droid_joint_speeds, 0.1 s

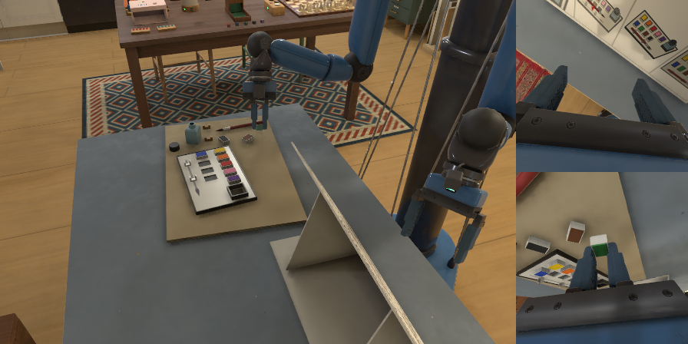R joints 20 -2 116 27 -105 -64, 445 -240 887, 26 38 -89, -81 58 1, 20. L joints 21 -9 130 0 -91 167, 435 352 929, 47 18 -87, 17 -98 -11, 94. Torso joints 690. Base. Camera 981 619 1505, -41 -67 -62, -85 53 -1

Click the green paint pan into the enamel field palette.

[-0.47, 0.36, -0.36, -0.61, 0.43, 1.49, 1.00, 0.00, -0.01, 0.02, 0.00, 0.00, 0.00, 0.00, 0.000, 0.000, 0.000, 0.00]
